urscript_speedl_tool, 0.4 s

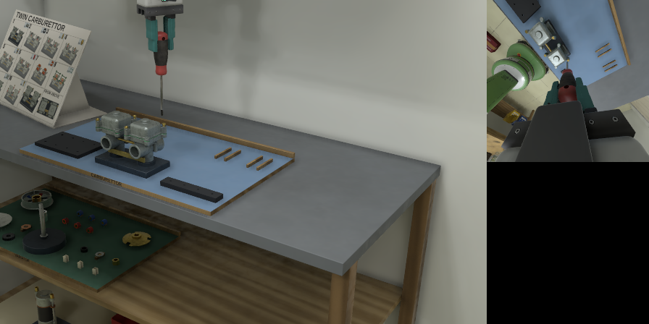R -183 381 1571, 0 100 0, 83 0 56, 31. Base. Camera 705, 1 39 92, 100 -2 0

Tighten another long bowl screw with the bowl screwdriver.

speedl(in_tool([-0.001, 0.005, 0.013, -0.01, -0.01, -0.27]), a=5)
rq_move(196)
set_base([0.000, 0.000, 0.000])
